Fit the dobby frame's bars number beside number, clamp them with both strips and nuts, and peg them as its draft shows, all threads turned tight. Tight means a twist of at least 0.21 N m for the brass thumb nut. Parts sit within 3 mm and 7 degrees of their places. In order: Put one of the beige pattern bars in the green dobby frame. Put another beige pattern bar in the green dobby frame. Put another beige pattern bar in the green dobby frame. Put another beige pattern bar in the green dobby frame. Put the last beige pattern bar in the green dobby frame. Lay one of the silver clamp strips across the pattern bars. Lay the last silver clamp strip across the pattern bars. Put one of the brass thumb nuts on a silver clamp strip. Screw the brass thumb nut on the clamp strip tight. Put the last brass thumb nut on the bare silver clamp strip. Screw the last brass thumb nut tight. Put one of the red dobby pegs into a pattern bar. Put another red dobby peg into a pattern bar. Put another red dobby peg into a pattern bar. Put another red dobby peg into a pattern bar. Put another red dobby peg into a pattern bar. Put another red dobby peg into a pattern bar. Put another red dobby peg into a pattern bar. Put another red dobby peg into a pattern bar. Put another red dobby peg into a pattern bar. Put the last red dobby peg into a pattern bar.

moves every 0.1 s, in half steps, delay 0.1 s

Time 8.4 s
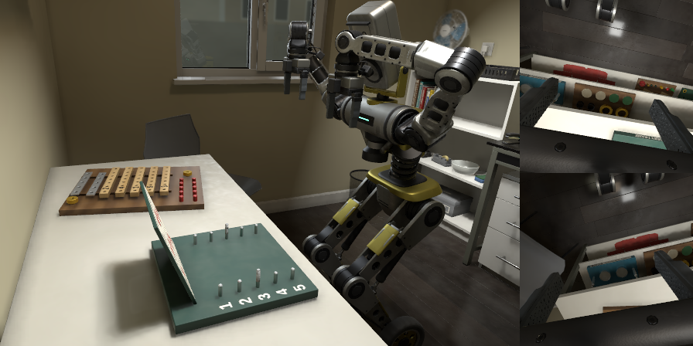C520 R529552586500600500538500408110e537512656 L558558517500600500538501408110e612516470

hold
R500494500 L500494500
R500480500e500482500 L500480500e500482500
R500464500e500464500 L500464500e500464500
R500452500e500454500 L500452500e500454500
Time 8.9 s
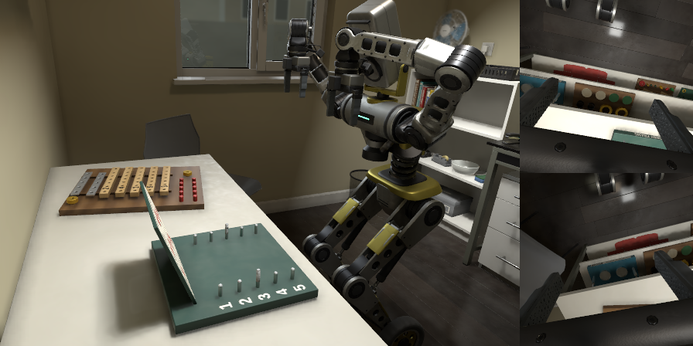C520 R529547586500600500538500408110e537508656 L558554517500600500538501408110e612512470

R500452500e500456498 L500452500e500454502
R500456500e500458500 L500456500e500458500
R500468500e500460502 L500468500e500460498
Re500476502 Le500476498
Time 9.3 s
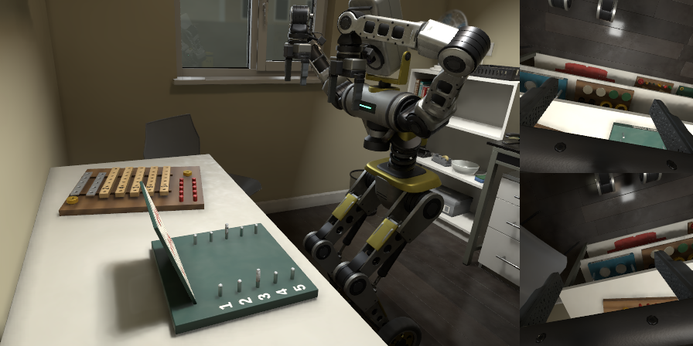C520 R529539586500600500538500408110e537501656 L558545517500600500538501408110e612505470

R500498500 L500498500
hold
hold
hold
hold
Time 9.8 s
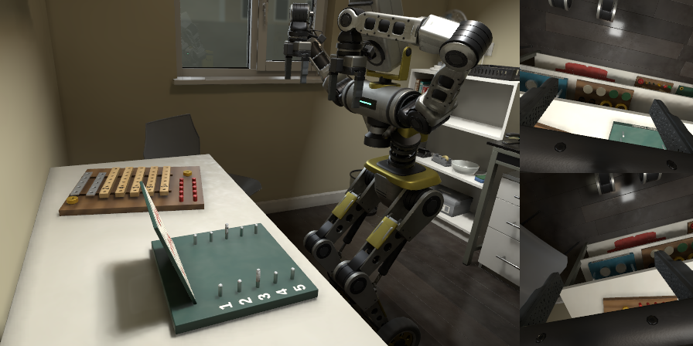C520 R529538586500600500538500408110e537498656 L558544517500600500538501408110e612502470

B503500494
B509500483
B515500469
B521499457
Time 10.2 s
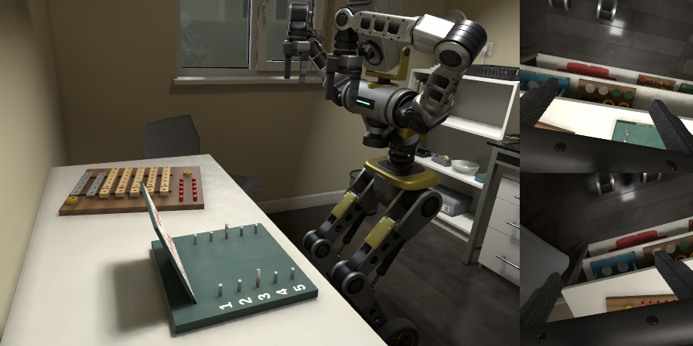C520 R526538589500600500534500406110e537498658 L552544518499600500534501406110e604502469

R500500502 L498500502 B526499447
B531498438
B535498431
B537497426
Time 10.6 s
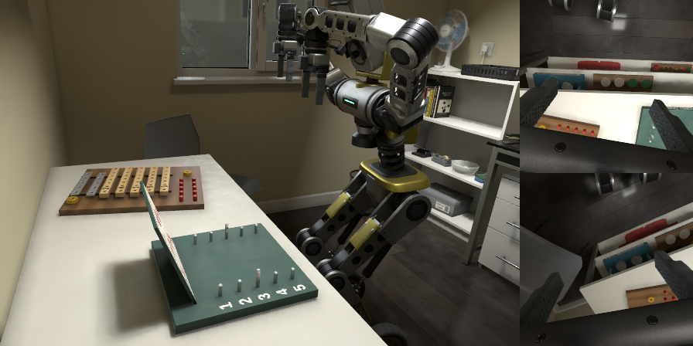C520 R518538598500600500519500402110e539498664 L533544525500600501520501402110e581502469

B538497422
B539497421
R500500502 B538497422
B536498426
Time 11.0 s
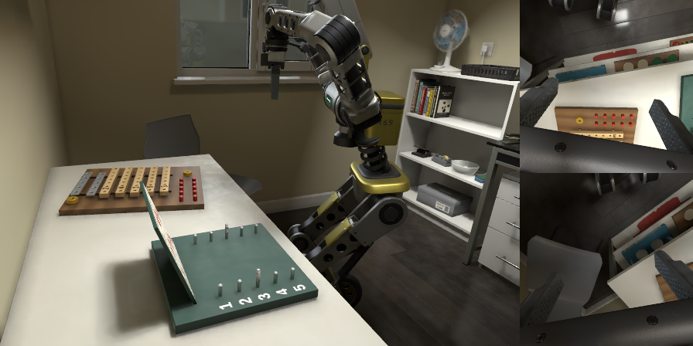C520 R509538616500600500496500400110e545498675 L506544540500600501497501400110e541502475

B534498432
B530498439
B526498448
B520499458
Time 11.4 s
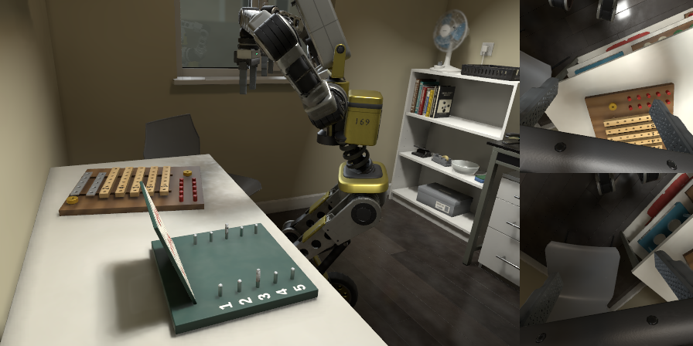C520 R504538632500600500477500403110e551499683 L487544558500600500477500403110e507502487

B515500470
B508500483
R499500496 L500500498
B500500504
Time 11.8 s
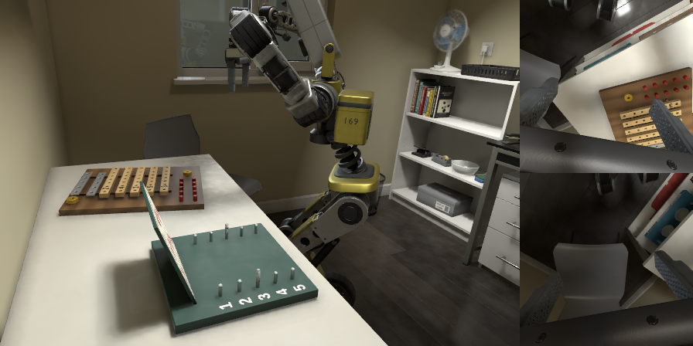C520 R503538638500600500469500405110e555498686 L481544566500600500470500405110e492502496

R500498498 B500500511
B501500517
L500500500 B502500522
R500500500 B502500528
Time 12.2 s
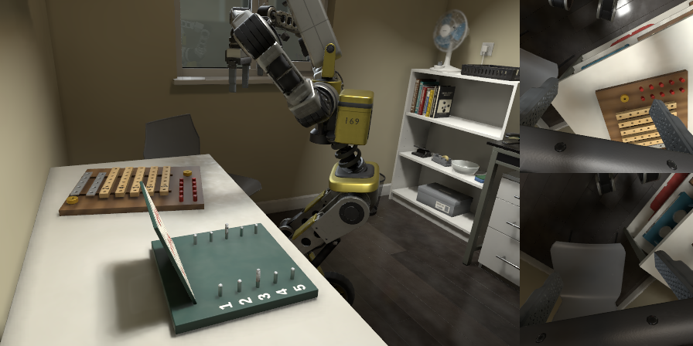C520 R501538635500600500473500404110e552498686 L481544563500600501473500404110e494502494

L500500498 B502500534
B503500540
B503500545
B503500550
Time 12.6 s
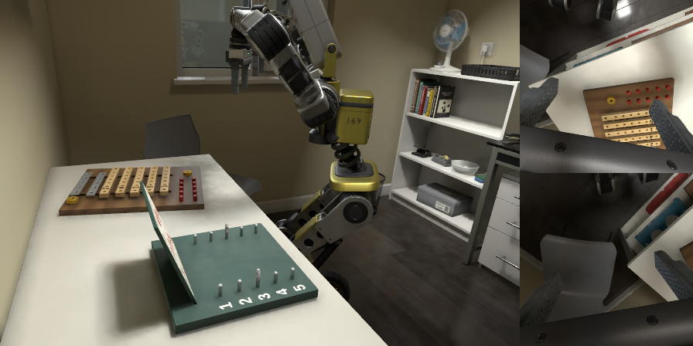C520 R494538629500600500483500401110e540498684 L482544554500600501484501401110e502502487

R500500498 B503501555
B504501560
L500500498 B504500565
B504500569
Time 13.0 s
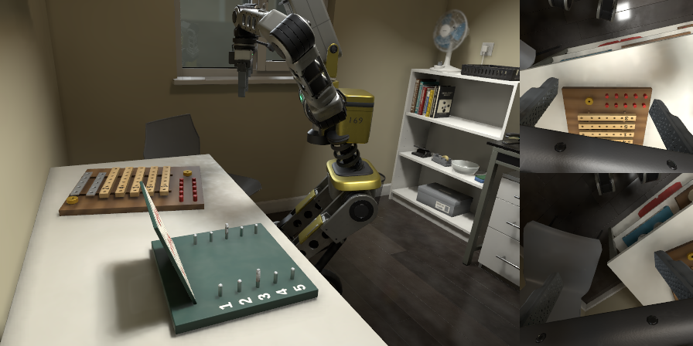C520 R484538614500600500503500400110e517498677 L487544539500600501503501400110e521502476

B504500572
B505500575
B505500578
B505501581
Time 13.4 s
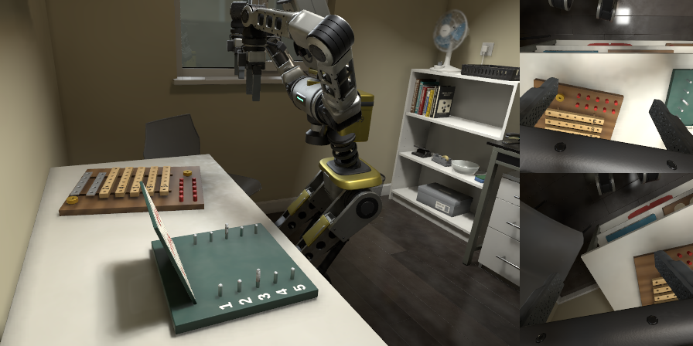C520 R477538596500600500525500403110e495498664 L496544523500600501525501403110e543502470

B505501583
R500500498 B505500585
B505500586
B505500587
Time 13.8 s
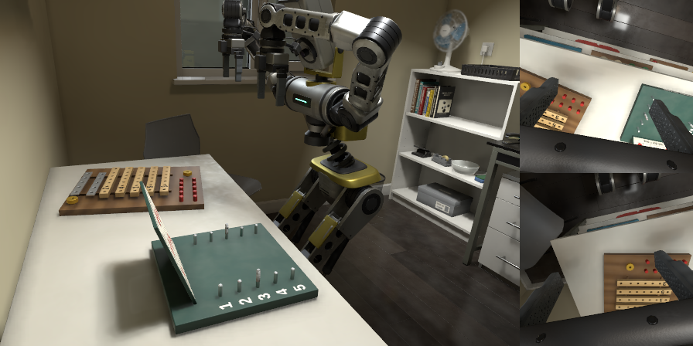C520 R473538574500600500548500412110e474498644 L510544508499600500548501412110e569502468

B506501588
B506501588
B505500587
B505500586
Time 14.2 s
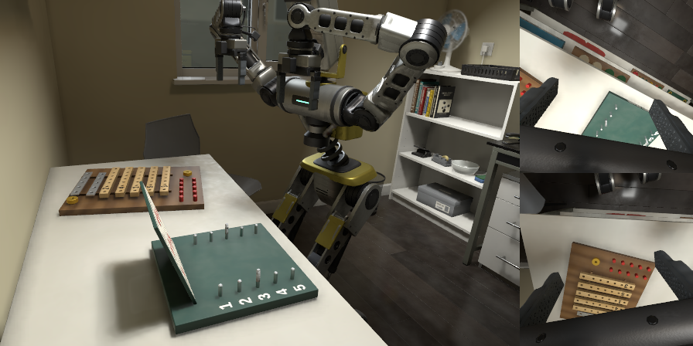C520 R475538550500600500569500428110e458498619 L528544496499600500569501428110e595502473

B505500585
B505501584
B505501582
B505500579
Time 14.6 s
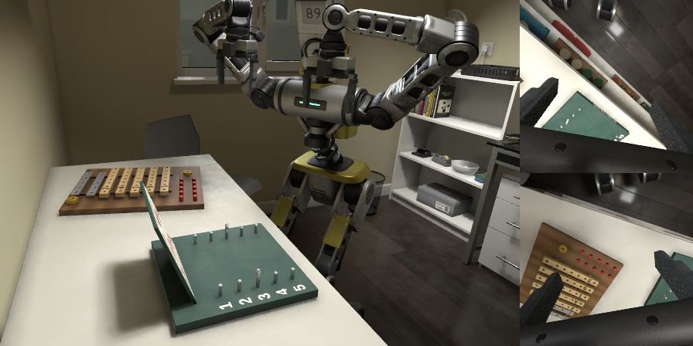C520 R483538529500600500585500447110e449498591 L547544490499600500585501447110e618502484

B505500576
B504500572
B504501569
B504500565
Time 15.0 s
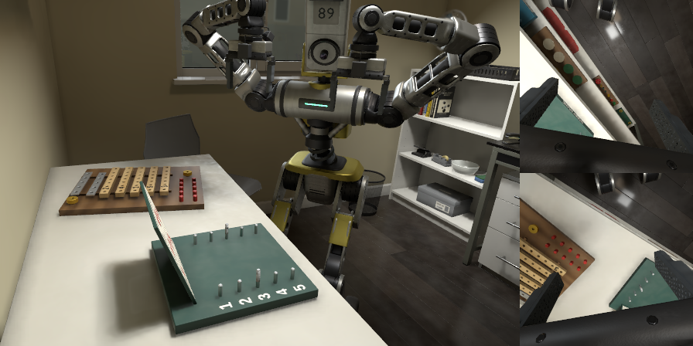C520 R494538513500600500594500466110e447498566 L565544489499600500594501467110e636502498

B504500561
R498500500 B503500556
B503500551
L500500500 B503500546
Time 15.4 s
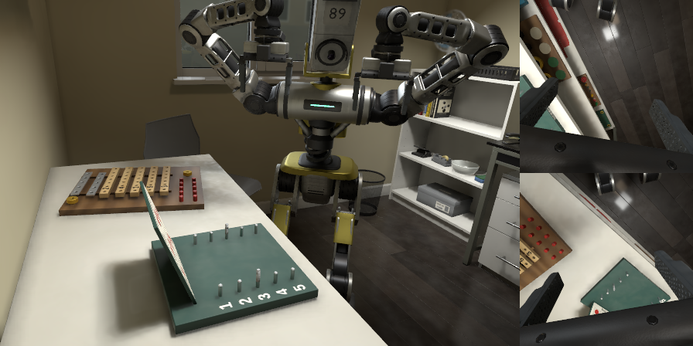C520 R503538504500600500598500481110e449498551 L577544490499600500598501481110e644502508

B503500540
B502500535
R500500502 B501500529
B501500524
